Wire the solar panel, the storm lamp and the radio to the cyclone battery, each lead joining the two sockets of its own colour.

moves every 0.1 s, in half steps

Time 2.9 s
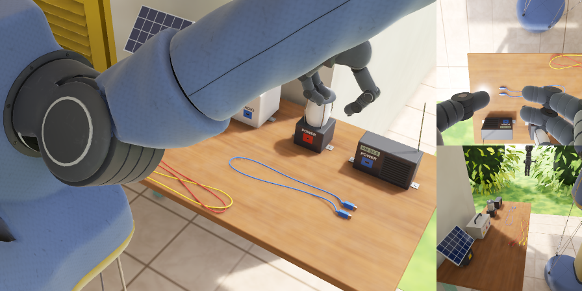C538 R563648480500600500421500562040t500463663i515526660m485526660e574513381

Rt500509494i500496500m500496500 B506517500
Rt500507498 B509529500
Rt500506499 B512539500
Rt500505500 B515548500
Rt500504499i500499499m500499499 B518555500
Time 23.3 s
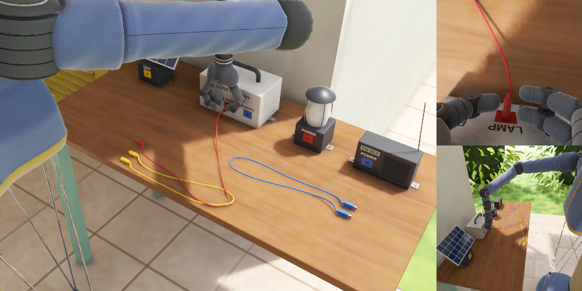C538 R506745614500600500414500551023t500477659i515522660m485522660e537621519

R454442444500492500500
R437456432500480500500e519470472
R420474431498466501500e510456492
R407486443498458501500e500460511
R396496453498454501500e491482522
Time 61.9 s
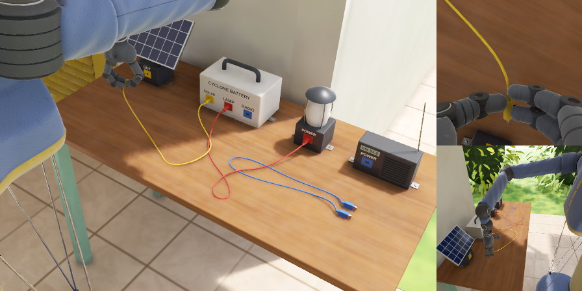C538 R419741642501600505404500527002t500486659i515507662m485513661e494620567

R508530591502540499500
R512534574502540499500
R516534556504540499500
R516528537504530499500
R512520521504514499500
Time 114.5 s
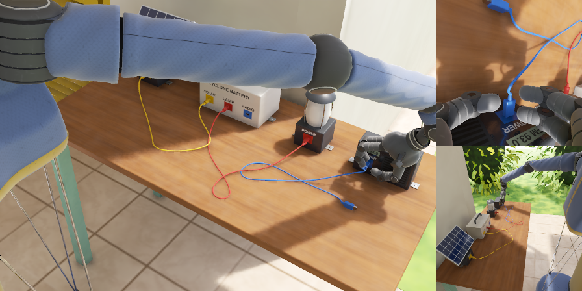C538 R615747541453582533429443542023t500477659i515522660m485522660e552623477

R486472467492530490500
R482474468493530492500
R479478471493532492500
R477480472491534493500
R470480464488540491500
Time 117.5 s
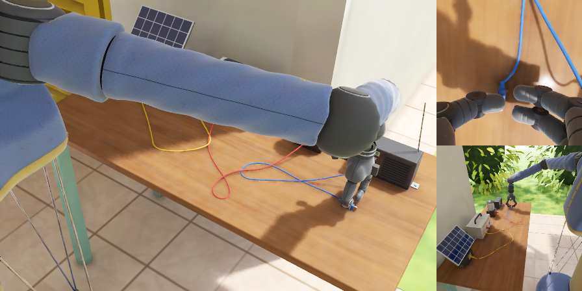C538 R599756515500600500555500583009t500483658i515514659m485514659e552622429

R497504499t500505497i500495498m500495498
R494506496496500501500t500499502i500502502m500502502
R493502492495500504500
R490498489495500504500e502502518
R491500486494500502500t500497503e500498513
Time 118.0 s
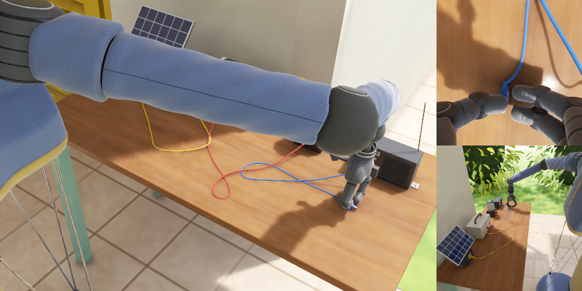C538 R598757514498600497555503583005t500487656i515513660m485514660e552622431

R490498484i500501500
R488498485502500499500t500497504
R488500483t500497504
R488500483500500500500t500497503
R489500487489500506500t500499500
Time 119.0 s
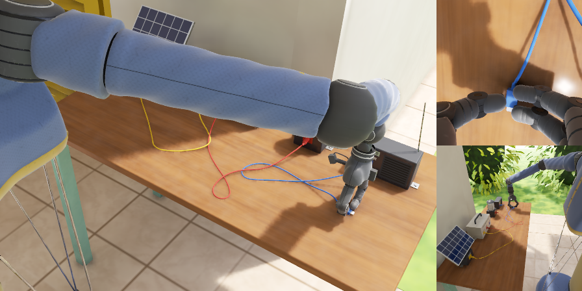C538 R595758508491599487554515582007t500484659i515514660m485514660e553623436

hold
hold
R498498505498512501500t500502500i500498500m500498500
R498498505496522501500t500503498i500498499m500498499
R498496505500516500500t500507496i500495497m500494497
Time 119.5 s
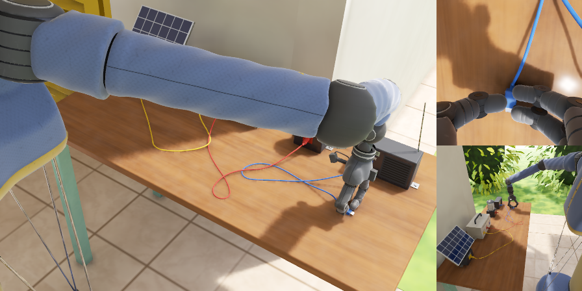C538 R595758509490599487561517578005t500486658i515513660m485513660e553624438

R499496503507506495500t500510494i500492496m500492496
R500496506515502488500t500507496
R502496510522500484500t500495503i500503502m500503502
R502496512524500491500t500493505
R502498510524500506500i500505503m500505503
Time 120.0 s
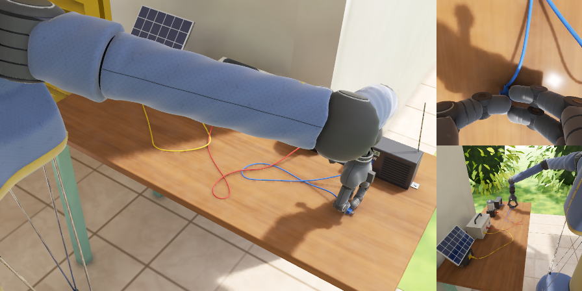C538 R596758511497600500564502577000t500489657i515510659m485510659e551623426

R499498509518502525500
R495498504510502535500e506514538
R492498503505500526500
hold
hold
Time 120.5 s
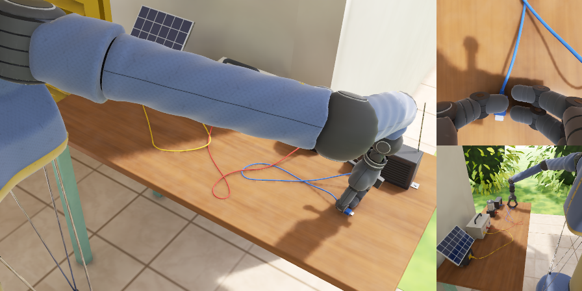C538 R595758513478597509563507577002t500487658i515512660m485512660e552624429

Rt500498501
R495498498t500494501i500504500m500504500
R493500492492500503500t500491501i500506500m500506500e500502530
R488504485487498505500t500490501
R487506488486496492500
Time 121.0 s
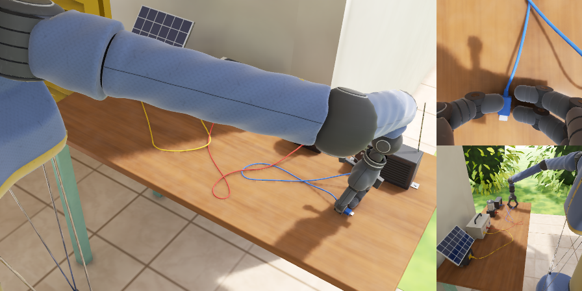C538 R594759511476597505563512577014t500481658i515517660m485517660e552623433

R486510492491496476500
R488510496496498465500t500496503
R492510501500498466500t500499504
R495502504501500478500t500503501
R497498503501500491500t500504500m500501501
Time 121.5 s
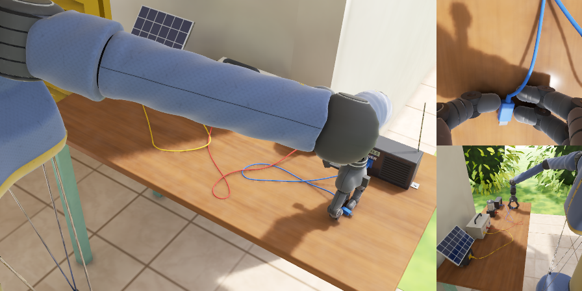C538 R593761510499600500563501578018t500477659i515518660m485518660e551622425

hold
Rt500503499
Rt500502500
R497498499498500501500
R499494498487500511500t500502500
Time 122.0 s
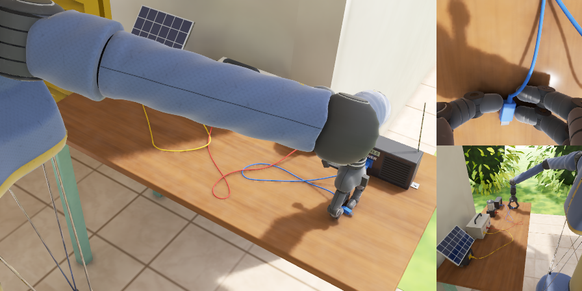C538 R593761511500600500563501578016t500480659i515518660m485518660e551622425

R499490498475500520500
R501492502480500516500
R498494501t500501499
R496494495
hold
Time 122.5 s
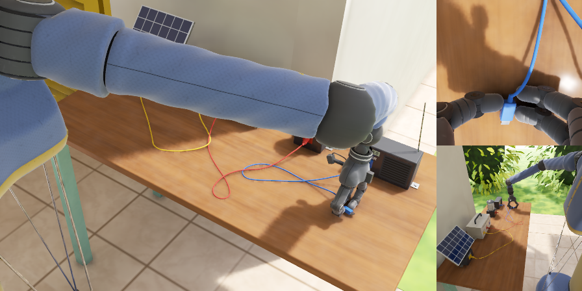C538 R593760510490599488562515577015t500481659i515518660m485518660e552624437

hold
Rt500500499
hold
R497496503
hold
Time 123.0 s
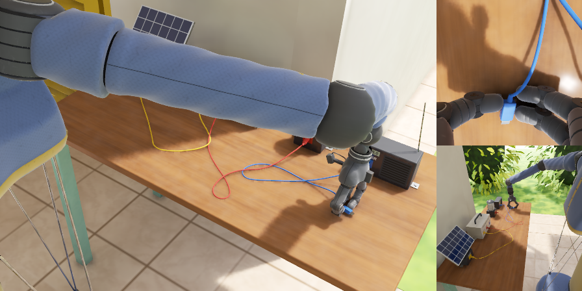C538 R593760510490599488562515577016t500481658i515518660m485519660e553624437

Rm500499499
hold
Rt500500501
hold
hold
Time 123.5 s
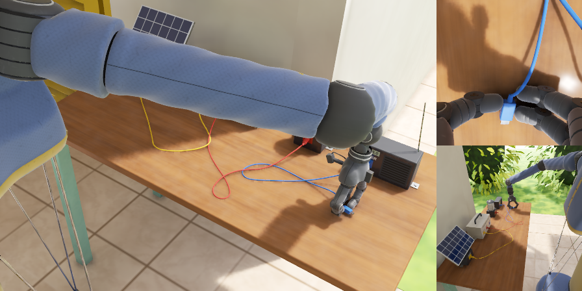C538 R593760510490599488562515577016t500480659i515518660m485518660e553624438

hold
hold
Rt500502499i500499500m500499500
Rt500505499i500495500m500495500
R497496499t500500499m500500501
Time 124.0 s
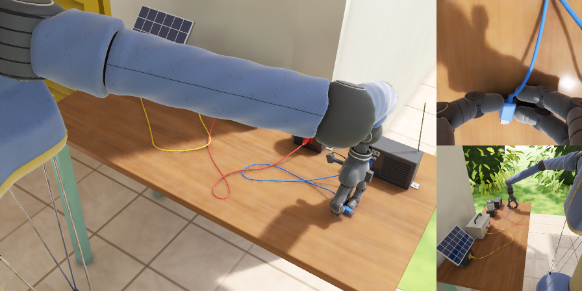C538 R593760510490599488562515577013t500482659i515516660m485517660e552624438

Ri500495500m500501500
Rt500499500i500495500
Ri500495500
Ri500495500
Ri500494500
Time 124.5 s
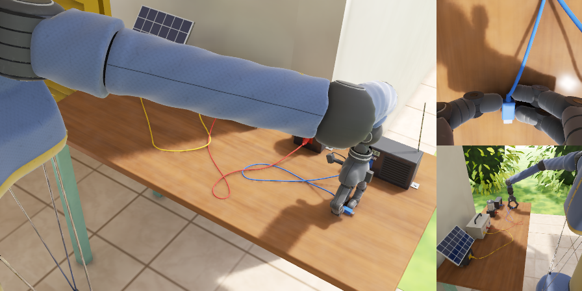C538 R593760510490599488562515577013t500480659i515511661m485519660e553624437

Ri500494499
Rt500501499i500494499
Rt500503498i500498498m500499499
Rt500513493i500491494m500490495
Rt500522486i500484489m500482491
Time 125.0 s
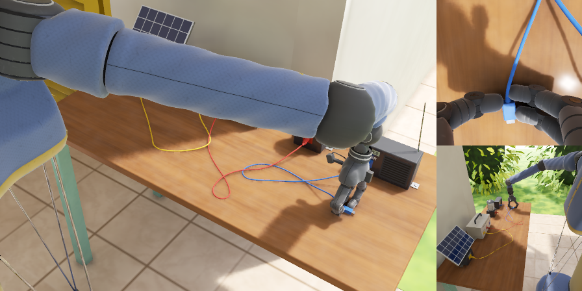C538 R593760510490599488562515577009t500482658i515506659m485519660e553624437

Rt500526482i500480486m500478488
Rt500524484
Rt500521487i500484490m500481490
Rt500517490i500487492m500483492
hold
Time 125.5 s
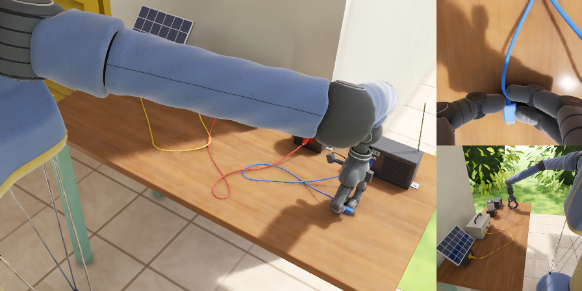C538 R593760510490599488562515577006t500484657i515505659m485519660e553624437

Rm500483492
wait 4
R497496497
hold
hold
hold
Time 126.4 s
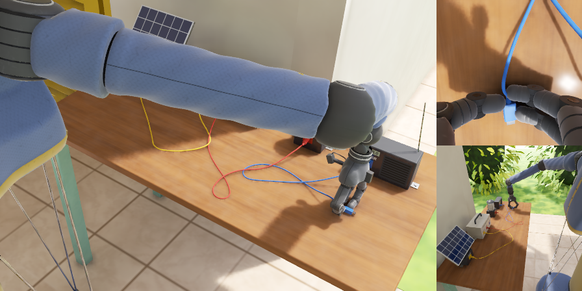C538 R593760510490599488562515577006t500484657i515505659m485519660e552624437

R497486499
R496472501
R492452503501494497500e504478494
R488436509501484497500
R473422520503474497500
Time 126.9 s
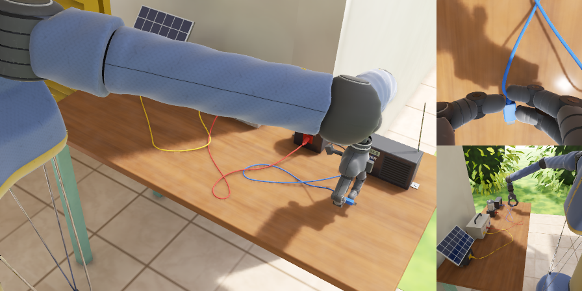C538 R592750511492599489556514582006t500484657i515505659m485519660e553619434

R456422537505468496500t500519489i500485491m500482491
R434438554507466495500
R422462567507464495500t500521487i500483489m500480490e504490516
R414482574507464495500t500523485i500481487m500478488e505498530
R414492578508464497500e504504535
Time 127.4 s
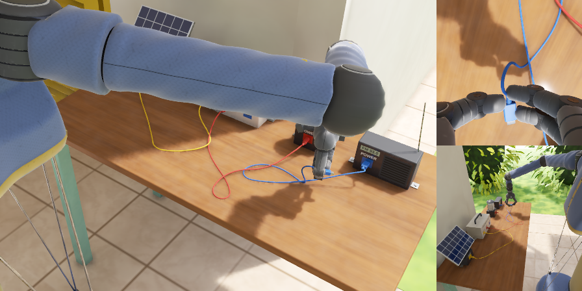C538 R574739527500600493528506596006t500484657i515505659m485519660e554614434

R410500575508466497500t500521487i500483489m500479489e503512537
R410498575508464497500t500518489i500486491m500482491e502514542
R412498575508464499500t500517490e502514546
R413498576508464499500e502512546
R412498575508466499500t500519489i500485491m500481491e501512549
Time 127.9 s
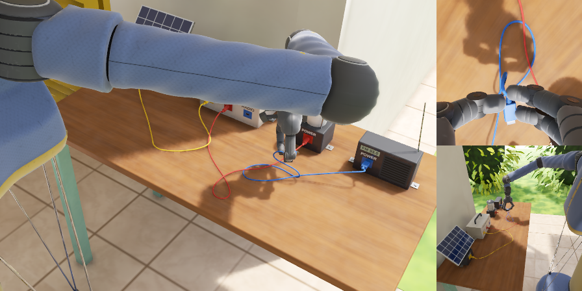C538 R552739548504600501496500600006t500484658i515505660m485519660e554616445

R412498575508466499500t500518489i500486491m500482491e500512547
R410498575509464501500e498512554
R412498575509464501500
R413498576509464501500
R415500576510464503500
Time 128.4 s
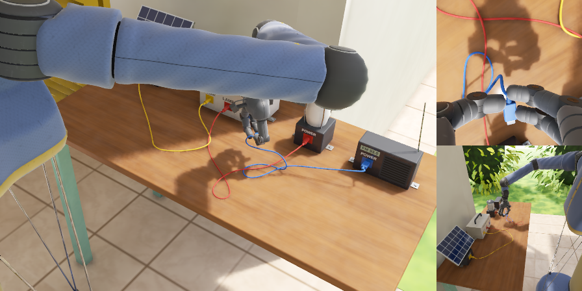C538 R529740568502600509464493593006t500484658i515505660m485519661e554620461

R418504579510464503500e492516560
R427510580510466503500t500519488i500485490m500481490e490516565
R445520584510466503500e487520564
R467532578508464504500t500520487i500484489m500480489
R490536565508464504500t500522486i500482488m500478488
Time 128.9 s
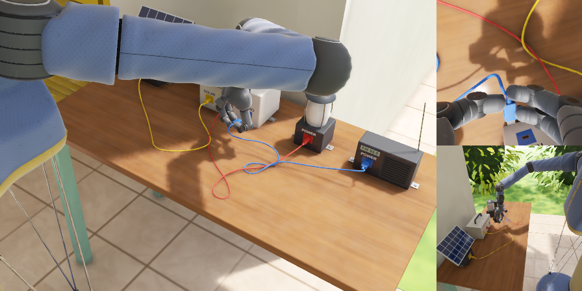C538 R515746590495599515436485576006t500484658i515505660m485519661e551624478

R505536549510468505500t500524483i500480486m500476486
R511526530508480504500
R508516516
R505504509t500523484i500481487m500477487
R501500502t500520487i500484489m500480489
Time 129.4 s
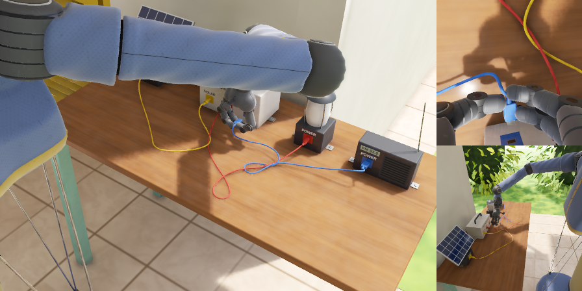C538 R517751596491598518428481567005t500484658i515504660m485519661e549628483

Rt500518489i500486491m500482491
hold
hold
hold
R505498507501498502500
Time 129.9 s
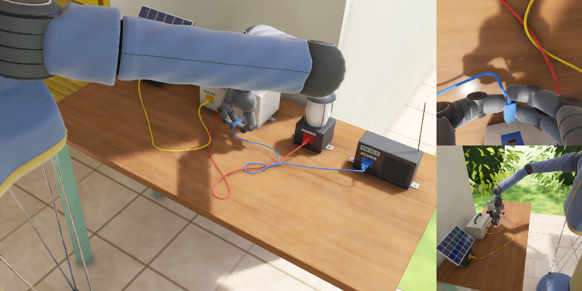C538 R518751596491598518428481567006t500484658i515505660m485519661e549628483

R511498513503494503500
R515496518504494505500
R512496517502494506500
R513496519501498504500
R511498517
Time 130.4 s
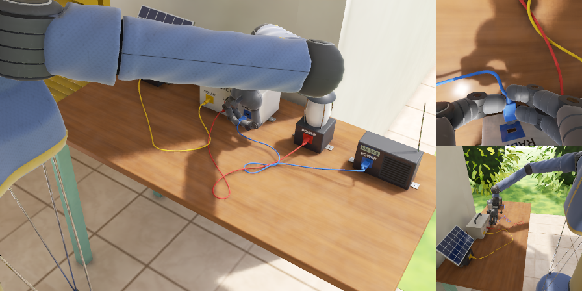C538 R522752601486597520426477564006t500484658i515505660m485519661e549629484

R508498516
R505496513
R504496511
R503496509
R503496508500496500500t500519488i500485490m500481490e498496511
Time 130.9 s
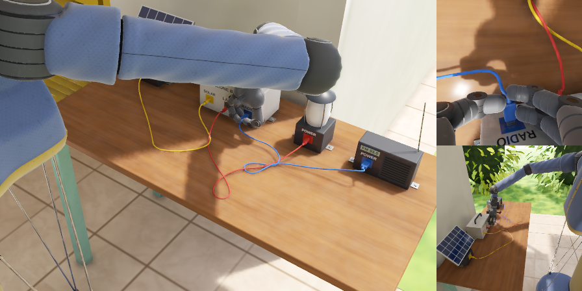C538 R523752604486597519426477563006t500484658i515505660m485519661e548629486

R503496508500492500500t500521486i500483488m500479488e497494516
R502496510502490499500t500523484i500481486m500477487e497494516
R502496510502492499500t500524483i500480486m500476486e497498516
R501496508499494498500e497500510
hold
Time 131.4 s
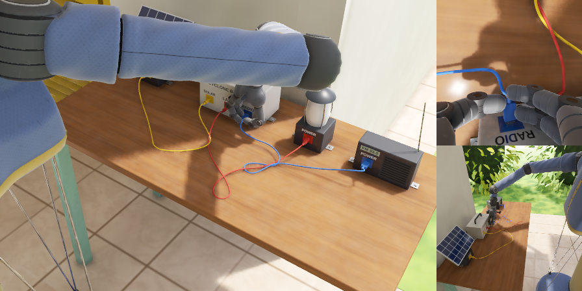C538 R524752604485597519422477558005t500484658i515504660m485518661e548627488

hold
R497494510500502500500
R496494512
R497494514500502500500
R500494517
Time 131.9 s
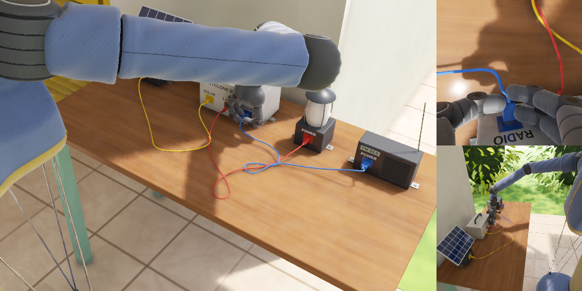C538 R523752604485597519423477560005t500484658i515505660m485518660e548628488

R503494520
R506494521
R506492523
R506494523
R506494523
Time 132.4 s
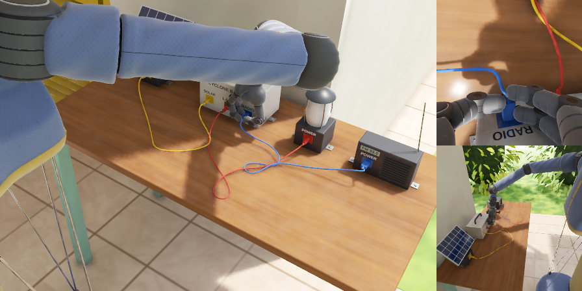C538 R524751606485597519423477560005t500484658i515505660m485517660e548628490

R509494524
hold
hold
R507496519
R502496512
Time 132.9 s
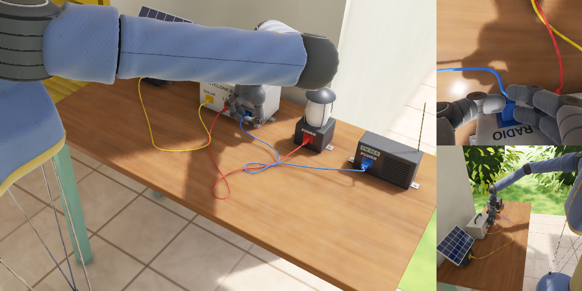C538 R524751606485597519423477560005t500484658i515505660m485517659e547628490

R501496508
R498496505
R497496503
R496496501
hold
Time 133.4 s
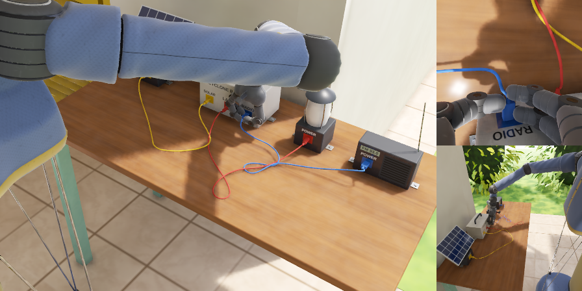C538 R524751605485597519423477560005t500484658i515505660m485517659e548628489

R496496499
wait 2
Rt500523485i500483488m500480490
R496498501t500512492i500496494m500490495
Rt500498499i500512499m500501500
Rt500493500i500517500m500505501
Rt500492501i500516500m500506501
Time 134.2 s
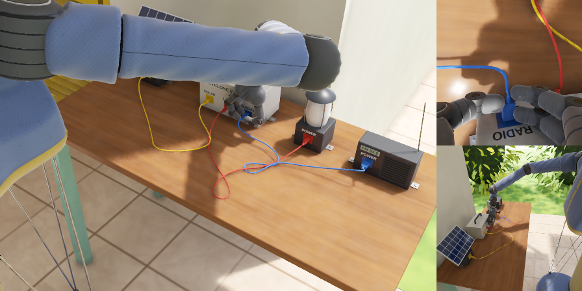C538 R524751605485597519423476559012t500481658i515513659m485518659e548628488

Rt500493501m500506501
Rt500497500i500503500m500503500
Rt500501500m500501500
Rm500499500
R497496499
R497490497
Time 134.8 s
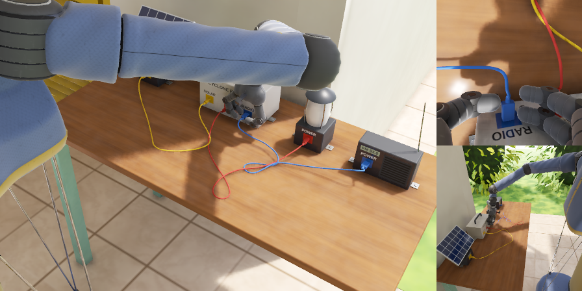C538 R524751605485597519423477559023t500477659i515522660m485522660e548628489

R497480491
R486468492
R471456498499498496500
R452458515495496491500e494476541
R441476536491492486500e479480582
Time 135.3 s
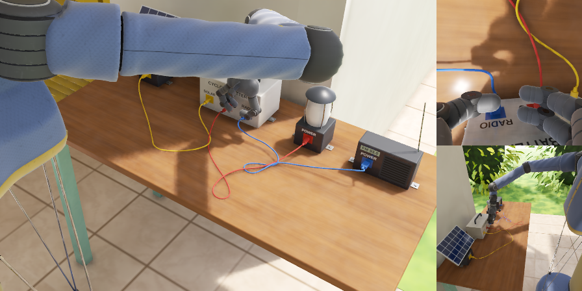C538 R517743606489598517421481558023t500477659i515522660m485522660e548624490

R439492548487490481500
R446498545486490480500
R461496533489492481500
R475498518491494486500
R484496508495496491500
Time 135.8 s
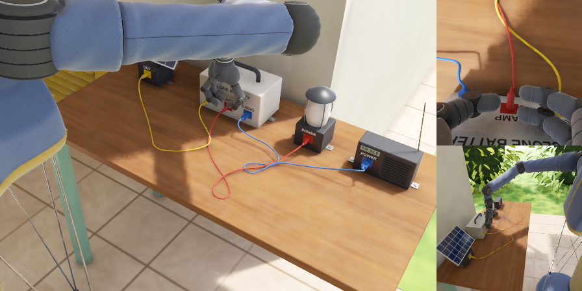C538 R508743615502600507415498553023t500477659i515522660m485522660e540621512

hold
hold
R498498501499500498500
hold
hold
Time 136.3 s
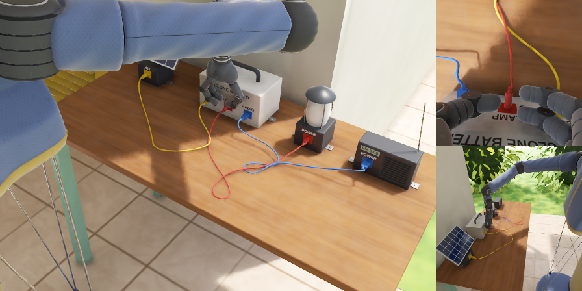C538 R507743615504600506415500553023t500477659i515522660m485522660e539620515

hold
R498504501t500503500i500496500m500497500
R499514503t500504498i500496499m500496499
R500524506t500502500i500497500m500497500
R501530508t500505497i500496498m500495498
